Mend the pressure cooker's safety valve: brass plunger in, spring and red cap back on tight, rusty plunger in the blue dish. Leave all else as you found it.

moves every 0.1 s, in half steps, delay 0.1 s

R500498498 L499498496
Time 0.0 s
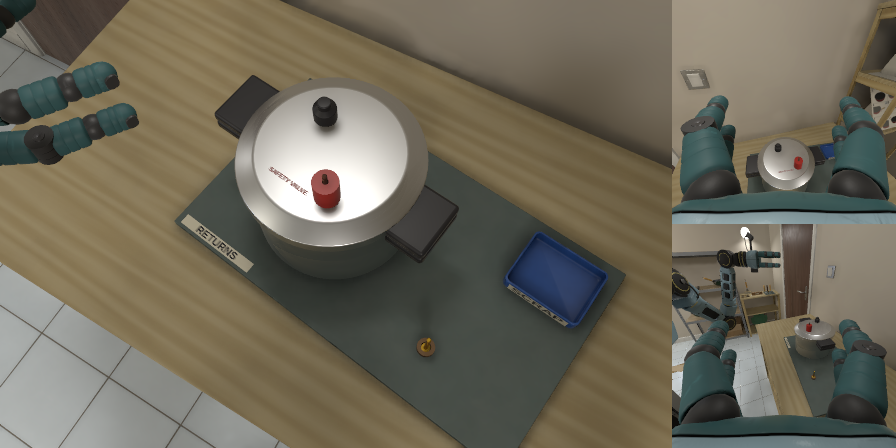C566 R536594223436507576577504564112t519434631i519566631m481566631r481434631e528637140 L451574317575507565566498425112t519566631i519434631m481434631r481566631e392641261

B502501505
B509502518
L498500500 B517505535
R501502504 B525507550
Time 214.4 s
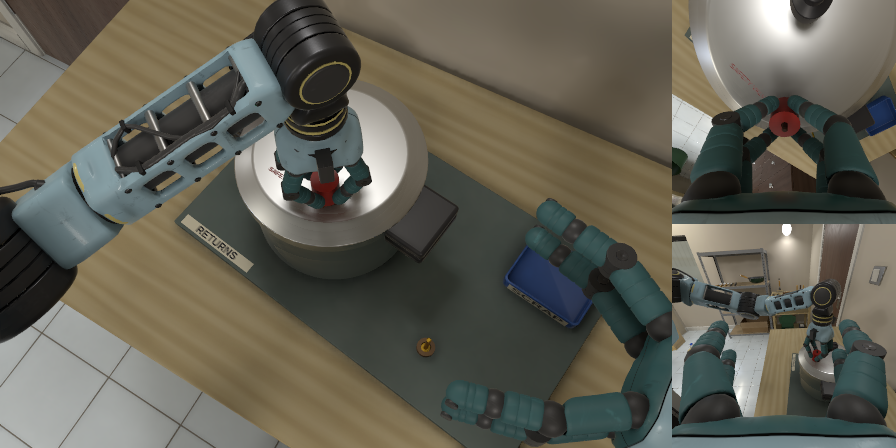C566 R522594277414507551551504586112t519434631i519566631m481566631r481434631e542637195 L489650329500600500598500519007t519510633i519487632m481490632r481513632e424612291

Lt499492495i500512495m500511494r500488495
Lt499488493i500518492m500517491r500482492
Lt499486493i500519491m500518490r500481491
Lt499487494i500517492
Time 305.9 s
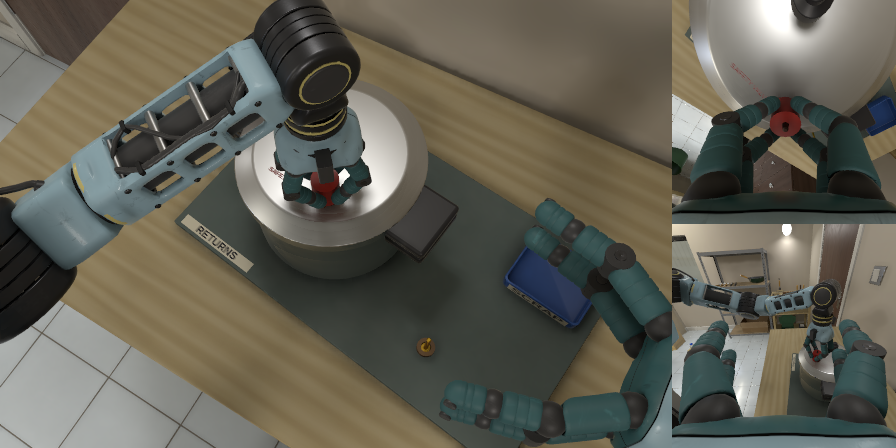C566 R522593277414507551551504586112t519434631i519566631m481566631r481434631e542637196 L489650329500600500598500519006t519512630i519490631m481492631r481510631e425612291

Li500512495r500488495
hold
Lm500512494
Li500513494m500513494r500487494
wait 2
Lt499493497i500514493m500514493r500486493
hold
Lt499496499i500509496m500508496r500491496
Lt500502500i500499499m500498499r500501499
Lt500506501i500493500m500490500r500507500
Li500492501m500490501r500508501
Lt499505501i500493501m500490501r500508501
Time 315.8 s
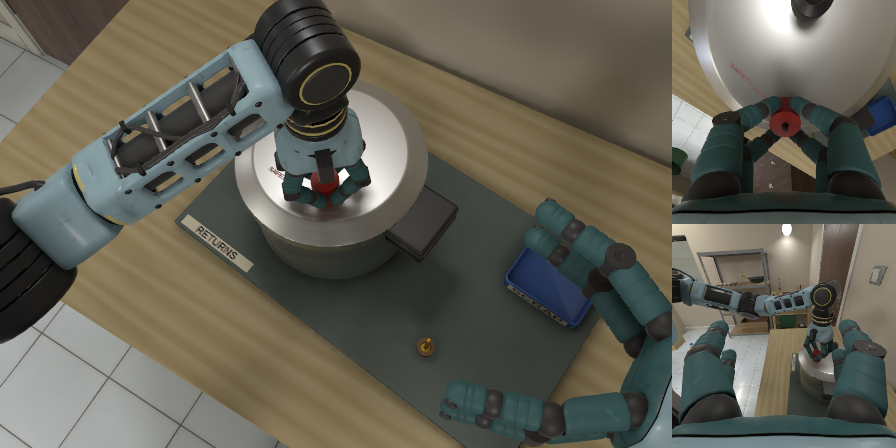C566 R522593277414507551551504586112t519434631i519566631m481566631r481434631e542637196 L489650329500600500598500519009t519514630i519489630m481492630r481511630e425612291

Li500493501m500490501r500508501
Lt500504501i500493501m500491501r500507501
Li500497501m500496501r500504501
Lr500501500
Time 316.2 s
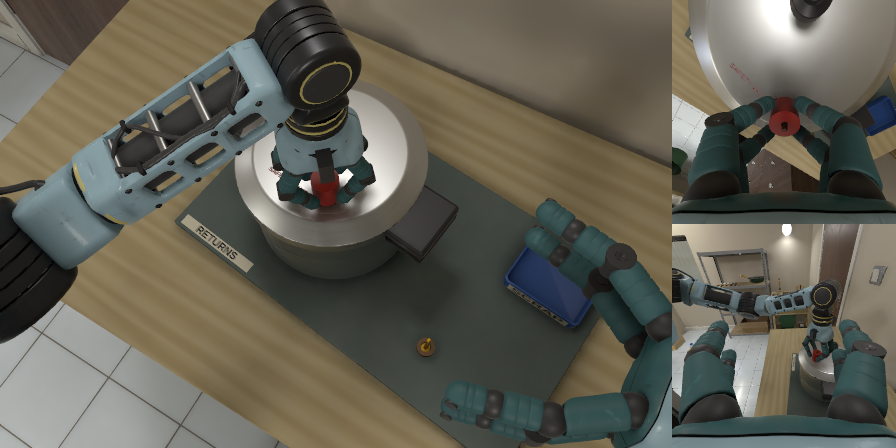C566 R522593277414507551551504586112t519434631i519566631m481566631r481434631e542637196 L489650329500600500598500519021t519519631i519482631m481481631r481518631e425612291

Lt500500501
Lt500499500m500501500
Lt500495500i500506500m500506500r500495500
Lt500494500
Lt500495500i500506500m500506500r500495500
Lt500500499i500506500m500506500r500495500
Lt500501500i500501500m500506500r500495500
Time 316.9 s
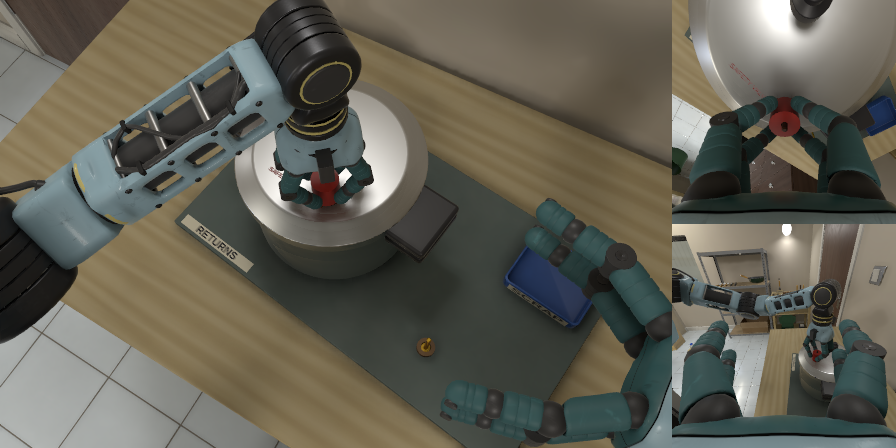C566 R522593277414507551551504586112t519434631i519566631m481566631r481434631e542637196 L489650330500600500598500519011t519514631i519487632m481488632r481513631e425612291

Lt500501500m500506500r500499500
Lm500507499
Lt500495498i500509497m500507496r500493497
Lt500491497i500515494m500513493r500485494
Lt500488495i500520491m500518490r500480491
hold
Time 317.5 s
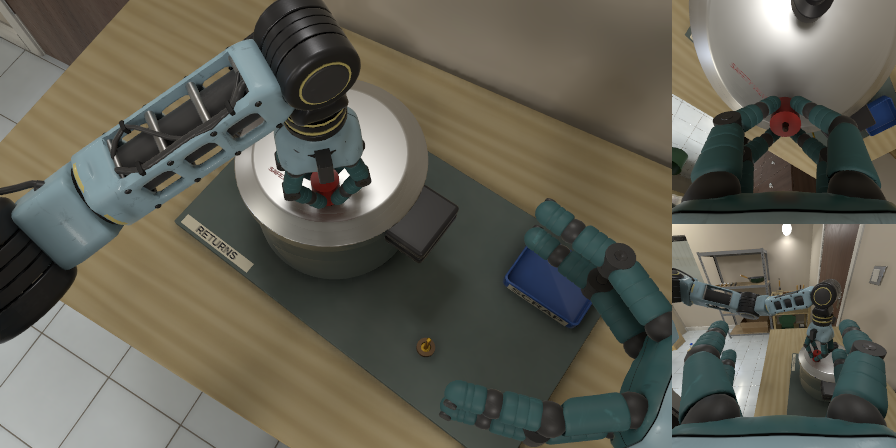C566 R522593277414507551551504586112t519434631i519566631m481566631r481434631e542637196 L489650329500600500598500519006t519512630i519490631m481493631r481510631e425612291

Lr500483492
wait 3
Li500517492m500515492
Lt499495498i500511494m500510494r500489494
Lt499502500i500500498m500498498r500500498
Lt499506501i500492500m500490500r500507500
Lt499507502i500492501m500489501r500508501
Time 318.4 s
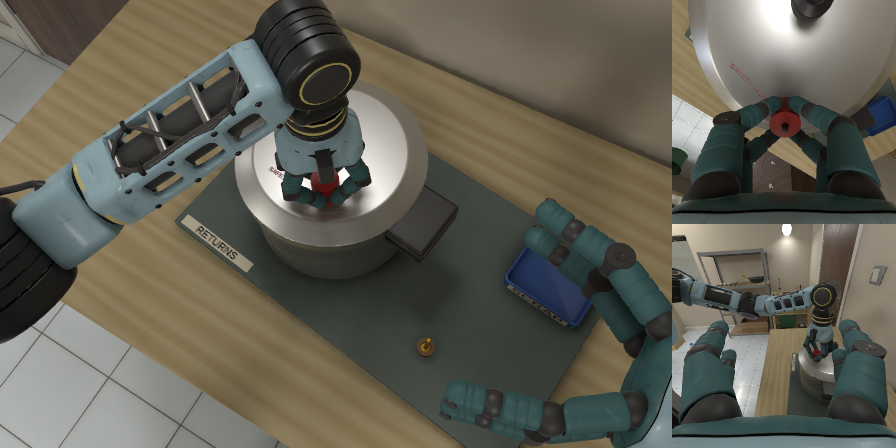C566 R522593277414507551551504586112t519434631i519566631m481566631r481434631e542637196 L489650329500600500598500519009t519513630i519488630m481490630r481512630e425612291

Lt499506501i500492501m500490501r500508501
Lm500495501r500505501
Lt500501500i500499500m500499500r500501500
Lt500499500
hold
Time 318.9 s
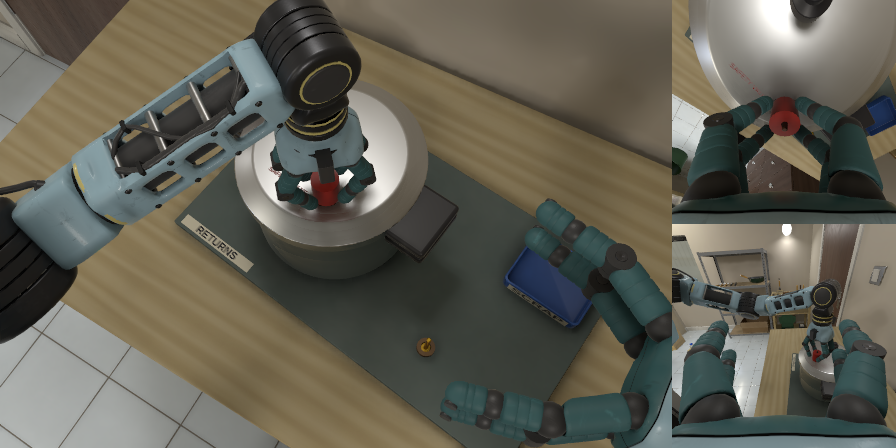C566 R522593277414507551551504586112t519434631i519566631m481566631r481434631e542637196 L489650329500600500598500519021t518518631i519481631m481481631r481518631e425612291

Lt500495500i500506500m500505500r500495500
Lt500495500
Lt500495500i500505500m500505500r500495500
Lt501500500i500506500m500505500r500495500
Lt500501500i500506500m500505500r500495500
